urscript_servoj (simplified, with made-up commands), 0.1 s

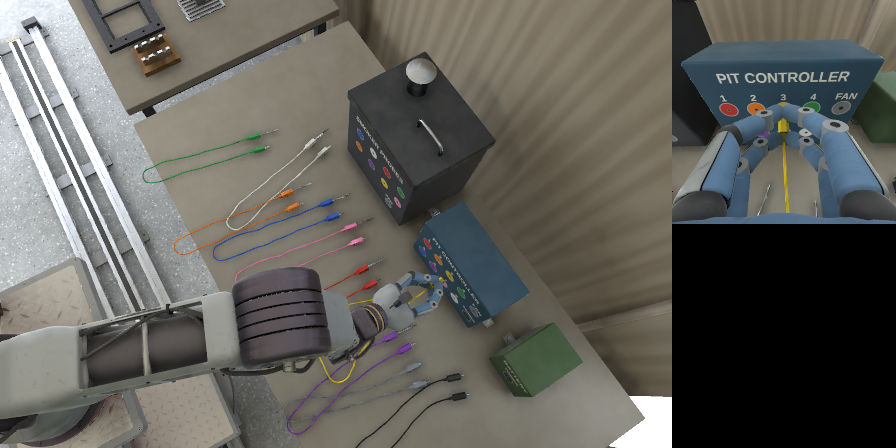R joints 17 71 104 -20 -65 91, 823 -136 135, 93 4 -35, 4 -100 1, 0, tips 18 -6 146, 18 5 146, -18 8 147, -18 -10 147. Torso joints 615. Base. Camera 538 -224 1175, 16 29 -95, 88 -47 0
servoj([0.3027, 1.2399, 1.8149, -0.3537, -1.1273, 1.5925])
rq_move(255)
set_thumb([0.018, -0.006, 0.146])
set_index([0.018, 0.005, 0.146])
set_middle([-0.018, 0.008, 0.147])
set_ring([-0.018, -0.010, 0.147])
set_torso([0.615])
set_base([0.000, 0.000, 0.0000])

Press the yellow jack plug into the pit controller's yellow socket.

servoj([0.2991, 1.2401, 1.8033, -0.3492, -1.1135, 1.5893])
set_thumb([0.018, 0.002, 0.142])
set_index([0.018, -0.007, 0.140])
set_middle([-0.018, -0.007, 0.140])
set_ring([-0.018, 0.005, 0.141])
